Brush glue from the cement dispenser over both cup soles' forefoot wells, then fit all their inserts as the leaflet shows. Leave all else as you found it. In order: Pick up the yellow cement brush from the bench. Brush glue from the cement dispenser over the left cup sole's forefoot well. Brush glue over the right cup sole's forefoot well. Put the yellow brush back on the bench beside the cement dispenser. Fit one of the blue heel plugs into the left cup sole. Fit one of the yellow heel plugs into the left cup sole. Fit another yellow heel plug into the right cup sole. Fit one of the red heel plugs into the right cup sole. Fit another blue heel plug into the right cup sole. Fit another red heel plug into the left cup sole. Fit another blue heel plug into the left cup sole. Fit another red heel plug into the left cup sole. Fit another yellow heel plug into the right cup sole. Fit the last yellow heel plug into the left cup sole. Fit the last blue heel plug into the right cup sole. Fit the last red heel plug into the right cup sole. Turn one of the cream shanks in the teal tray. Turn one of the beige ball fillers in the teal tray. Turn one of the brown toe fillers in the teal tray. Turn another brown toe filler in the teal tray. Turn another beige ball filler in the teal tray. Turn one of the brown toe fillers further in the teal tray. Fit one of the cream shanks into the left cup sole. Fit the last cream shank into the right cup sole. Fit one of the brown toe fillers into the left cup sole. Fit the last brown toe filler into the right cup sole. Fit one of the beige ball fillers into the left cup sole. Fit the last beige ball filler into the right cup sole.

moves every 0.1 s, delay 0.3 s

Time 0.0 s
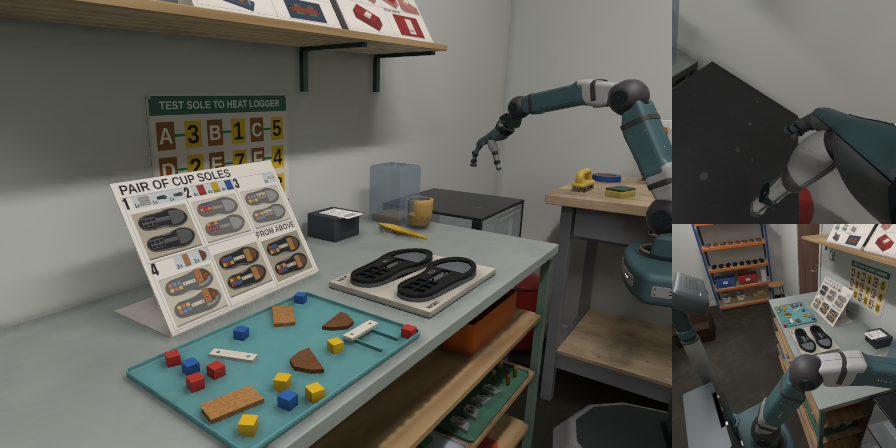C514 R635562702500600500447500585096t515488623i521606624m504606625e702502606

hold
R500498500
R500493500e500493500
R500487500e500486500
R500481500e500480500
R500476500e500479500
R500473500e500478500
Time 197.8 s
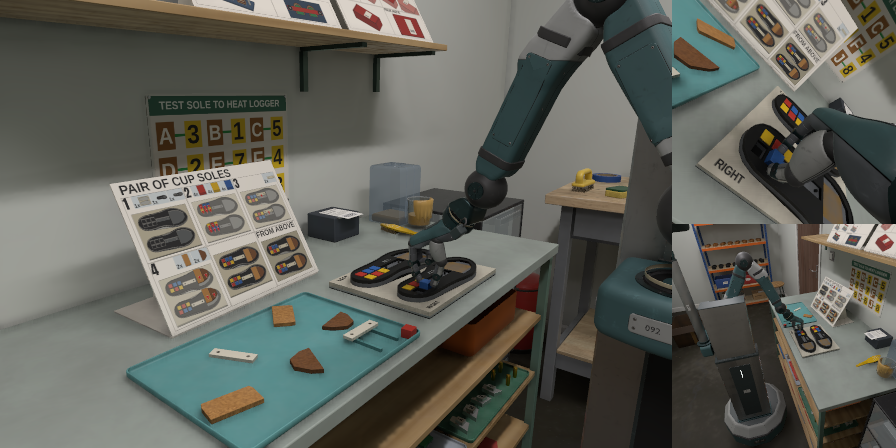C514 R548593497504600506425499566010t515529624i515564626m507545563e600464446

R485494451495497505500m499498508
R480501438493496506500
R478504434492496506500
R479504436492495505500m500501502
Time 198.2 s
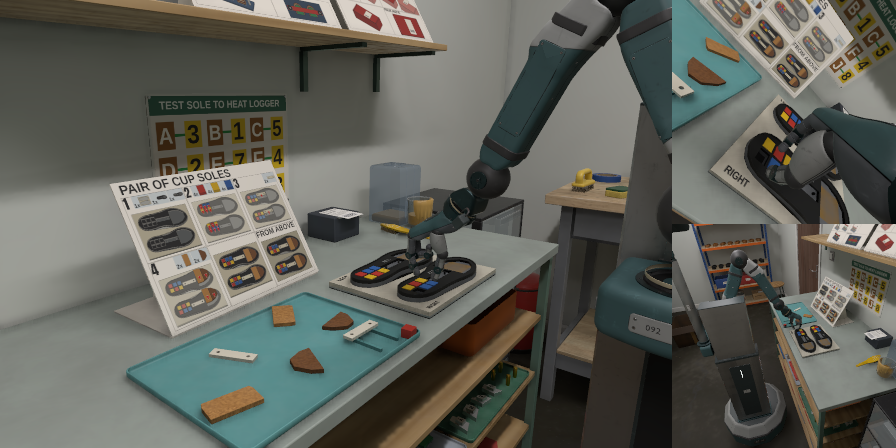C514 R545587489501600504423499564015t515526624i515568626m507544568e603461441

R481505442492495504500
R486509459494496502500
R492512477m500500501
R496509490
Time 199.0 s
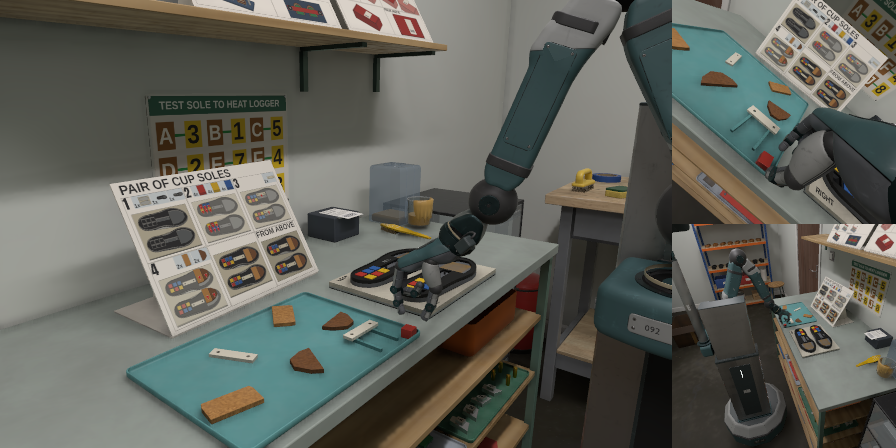C514 R535592456493599490418500557017t515524624i515570626m506544574e598461431

hold
R500500500
hold
hold
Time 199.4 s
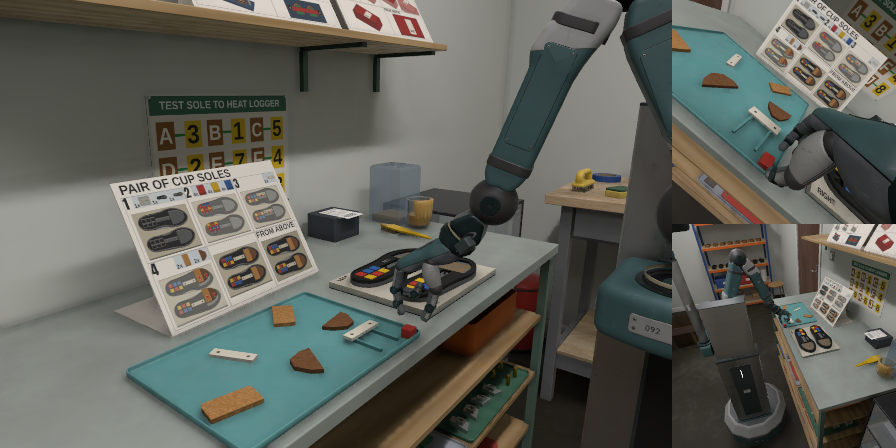C514 R535592455493599489418500557017t515524624i515570626m506543574e598461431

hold
R497505499501498500500i500499500
R494511498501497500500
R494515498
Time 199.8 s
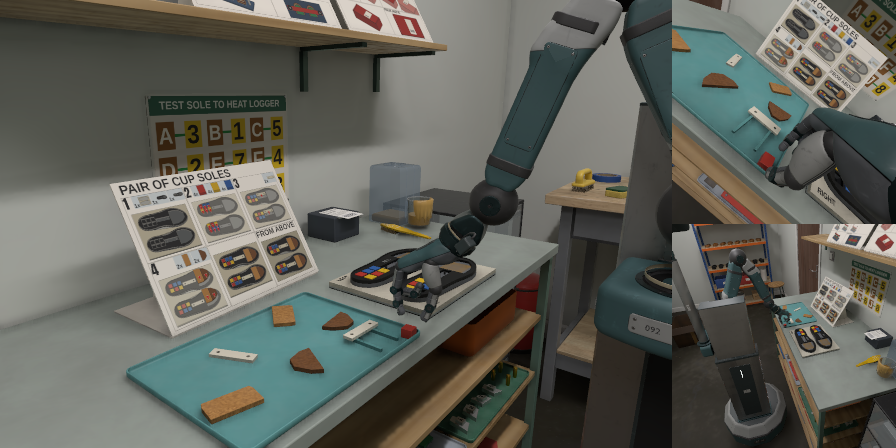C514 R535592455493599489418500557017t515524624i515570626m506543574e598461431

R498516499t500505500i500494500
R500510499
Rt500505500i500494500
R500500500t500501500
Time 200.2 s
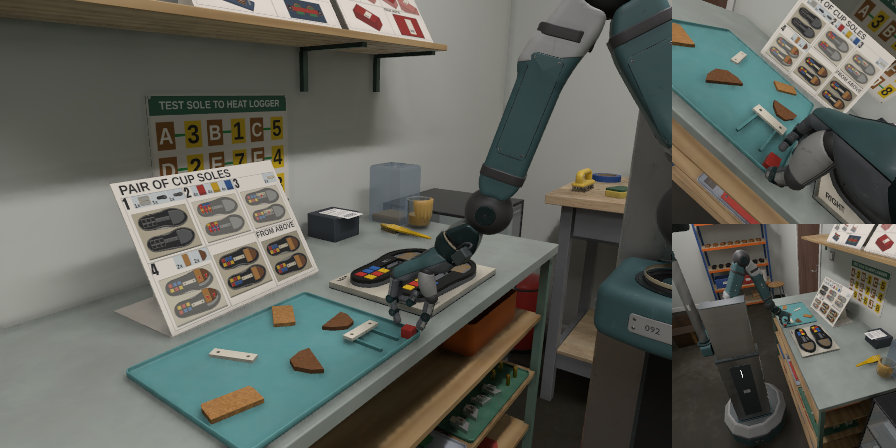C514 R533597455493599490417500555017t515524624i515569626m506543574e593463433

Rt500505499i500494498m500500499
Rt500509498i501490497m500500497
Rt501512497i502489497
Ri502490497m500500497
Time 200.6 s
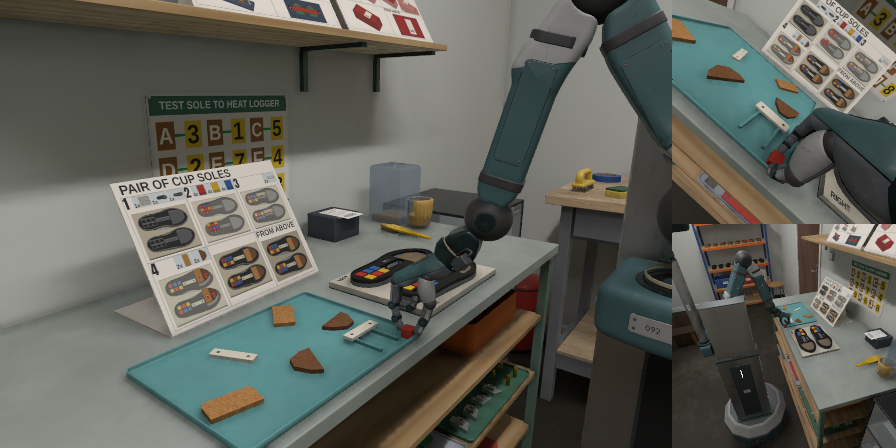C514 R533599454493599490417500555010t515529624i516563626m506544574e590464434

Rt501512497i501490497m500500497
R496498502t501510497i501491497m500500497
R492496504t501508498i501492498m500500497
R490499505t501507498i501493498m500500497
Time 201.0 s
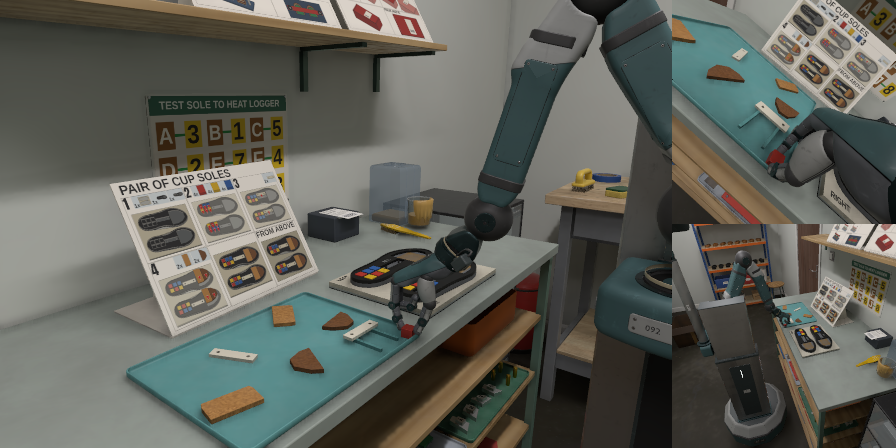C514 R533599455493599490417500555007t515530624i516561625m506544571e590464434

R491503504501498499500t501506498i501494498m500500497
R493504502505491497500m500500497
R496502500510485495500t500505499i500495499m500501498
R499500498510484495500t500509498i501492498
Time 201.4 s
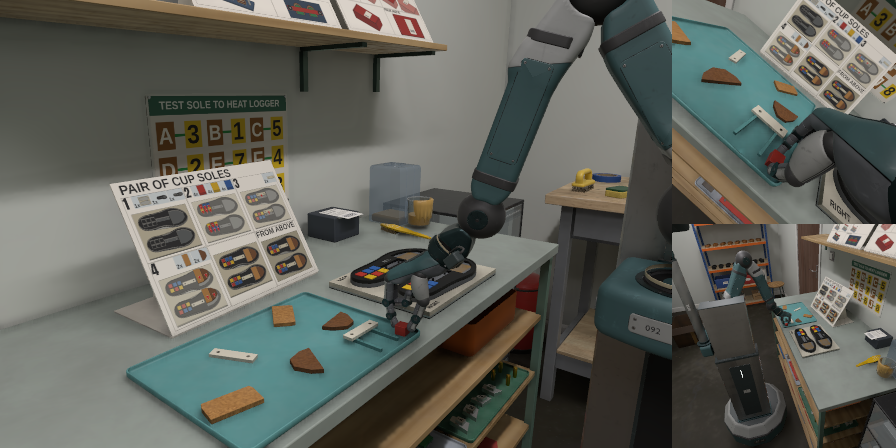C514 R530598456493599490417500555008t515530624i516562625m506544567e590465434

R499500498508487496500t500508498i501493498
R499500499505492498500t500502499i501497499m500499500
Rt500498500i500501500m500499501
Rt500496500i500503500
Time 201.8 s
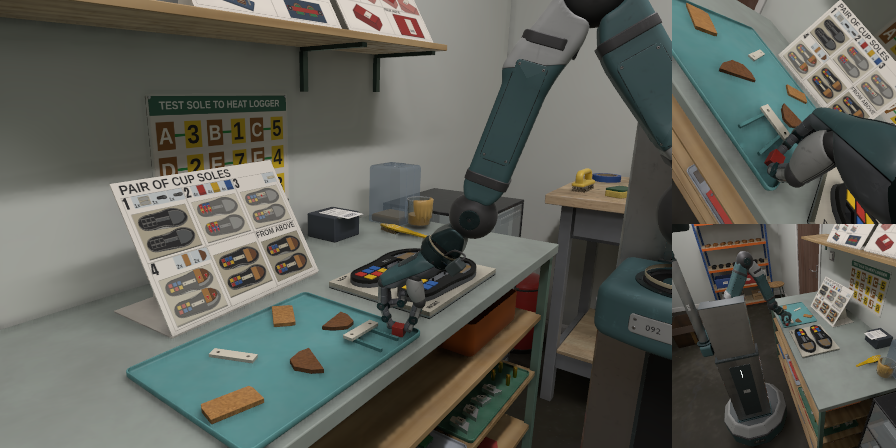C514 R529599456500600502407500538008t515530624i515562625m506545565e588465434

Rt500496500i500504500
hold
Rt500499500i500504500m500500502
Rm500500505
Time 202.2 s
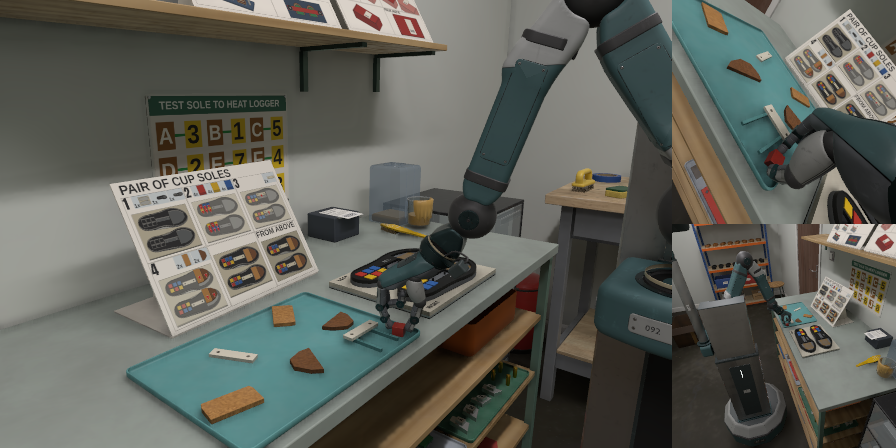C514 R528599456501600505406500533011t515527624i516563625m507544566e588465434

hold
Rm500501504
R501500501t500504500i499496500m500500505
hold
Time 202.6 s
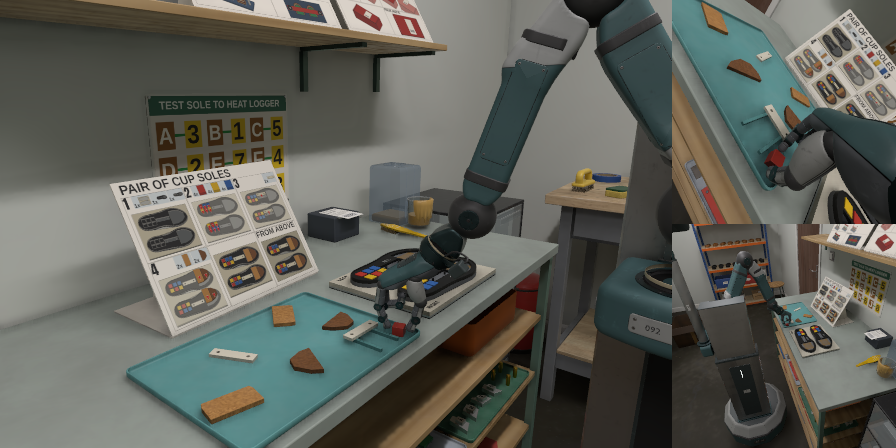C514 R528599456501600505406500533015t515525624i516568625m507544569e588465434

R500500500t500504500i500495500
Rt500503500i500496500
Rt500499500i500498500
Rt500504499i501494498m500500499
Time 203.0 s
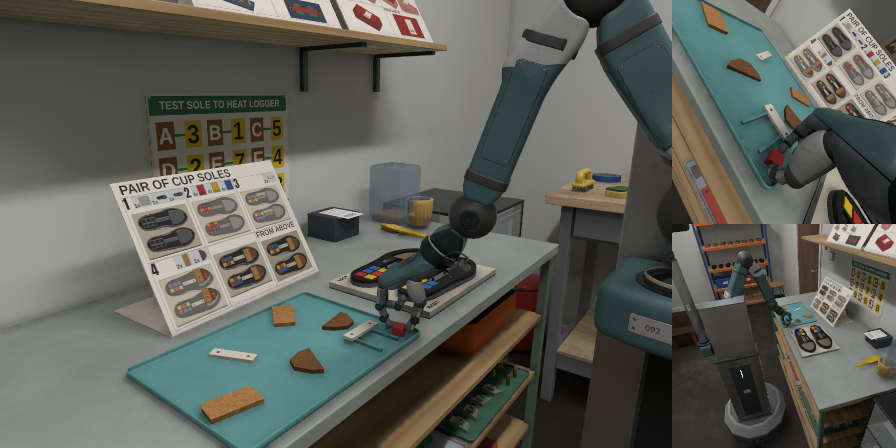C514 R529599457501600505406500534011t515529624i515565625m507543574e588465434

Rt501509498i502490497m500500497
Rt501511497i502490497
Rt501512497m500500497
Ri501490497m500500497
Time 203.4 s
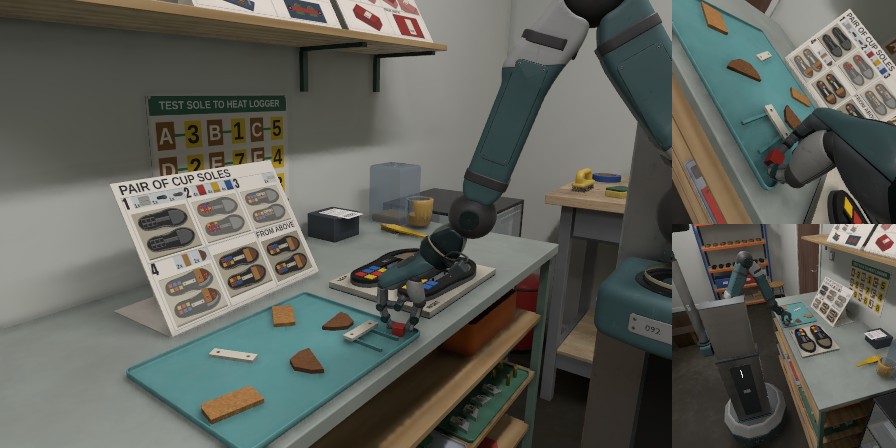C514 R529599457501600505406500534008t515529624i515562625m507544574e588465434

R500498500m500500497
R500492500m500500497
R501484501
R503474506500502500500m500500497
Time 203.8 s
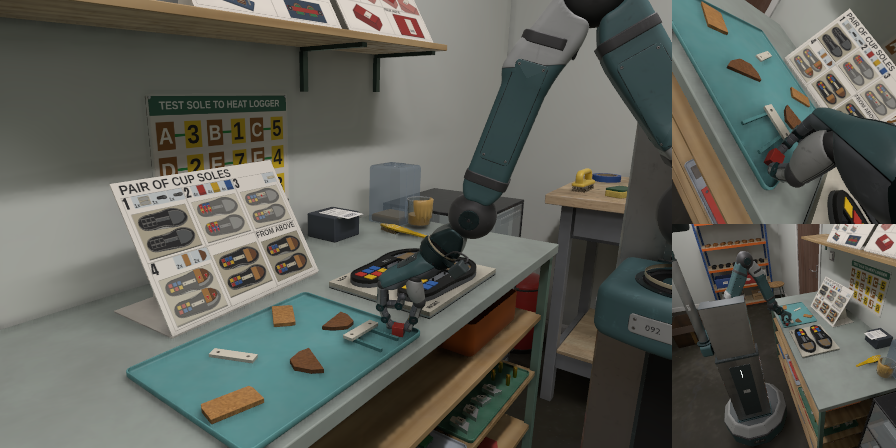C514 R529599457501600505406500534007t515531624i516562625m507544570e588465434

R506469515500505500500
R513477532500509500500m500500497
R519491547500513500500
R522499556500516499500m500501497
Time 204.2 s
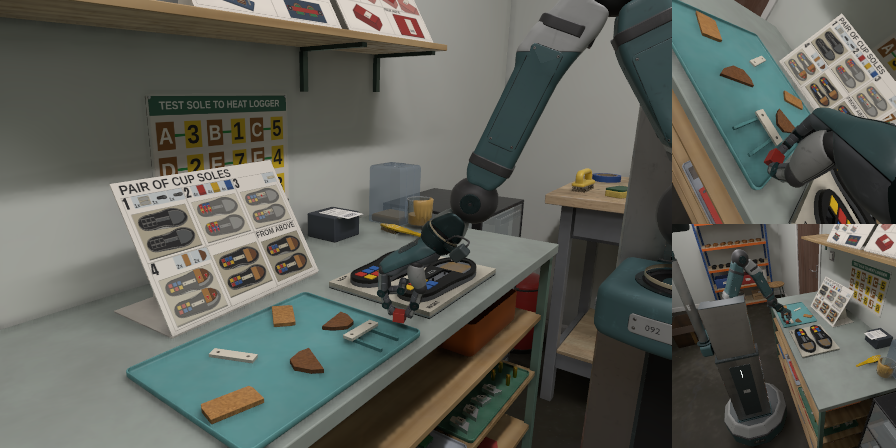C514 R529591458501600505406499535007t515531624i515562625m507544567e594462432

R523501557500516499500
R522502551500514500500
R519504542501511500500
R513507528501507500500
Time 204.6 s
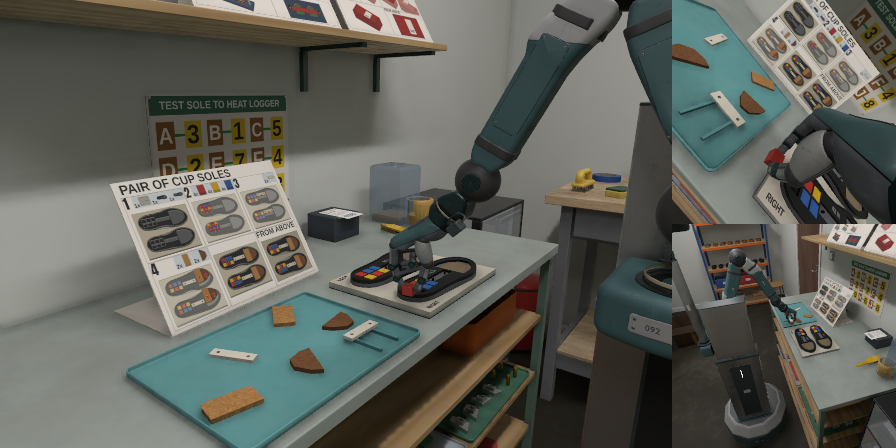C514 R536587477502600503415500553007t515531624i515562625m507544564e601460434

R507510515
R504508506
hold
hold
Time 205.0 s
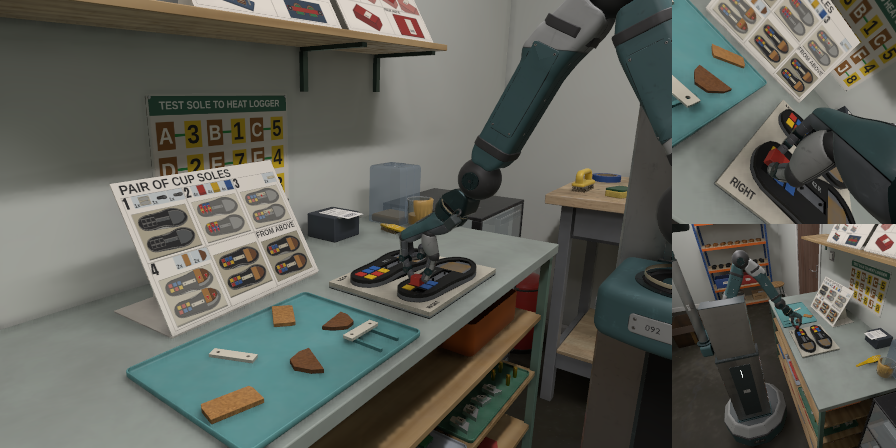C514 R542589491502600503423500564007t515531624i515562625m507545563e601462441

hold
hold
hold
hold
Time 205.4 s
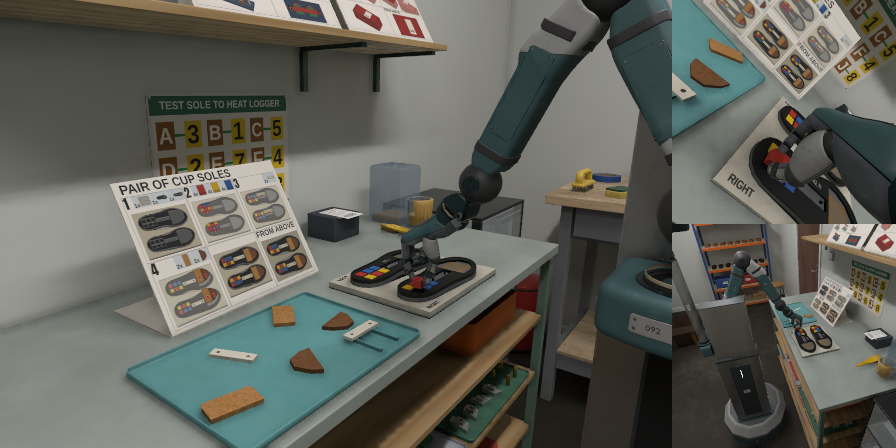C514 R543590492503600504423500564007t515531624i515562625m507545563e600463443

R501501500
R502502500
R502504500
R501504500
